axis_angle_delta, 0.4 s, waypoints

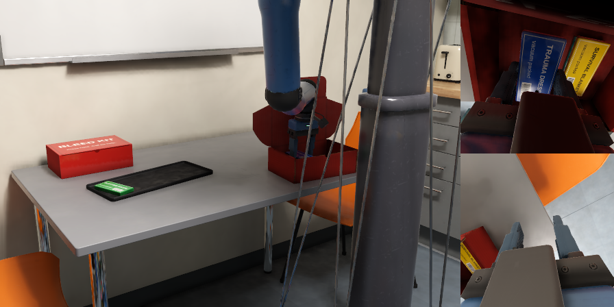R 453 -411 876, 26 -4 -97, -16 -99 0, 50. L 389 -66 799, 7 0 -100, 5 -100 0, 57. Base. Camera -1013 835 1265, 88 -40 -27, -41 -91 0

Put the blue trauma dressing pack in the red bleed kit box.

right position: 0.0 0.0 0.0
left position: 0.3 0.0 -4.8; rotation: -0.71 -0.71 0.00 0.1; gripper: 6.8
base: 0.0 0.0 0.0
